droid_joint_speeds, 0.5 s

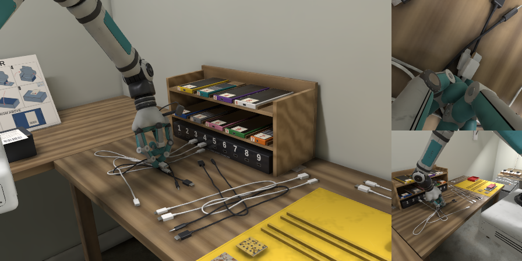R joints -26 41 102 153 -54 58, 536 129 23, -3 -43 -90, -97 21 -6, 4, tips 0 -2 140, -21 7 91, 7 13 150, 13 4 116, 10 -8 116. Torso joints 641. Base. Camera 159 -779 459, 45 82 -34, 86 -50 -7

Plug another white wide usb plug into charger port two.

[0.00, 0.03, -0.01, -0.01, 0.02, 0.01, 0.98, 0.000, -0.013, 0.007, 0.000, 0.000, 0.000, -0.002, 0.003, 0.001, 0.000, 0.000, 0.000, 0.000, 0.000, 0.000, 0.000, 0.000, 0.000, 0.000]
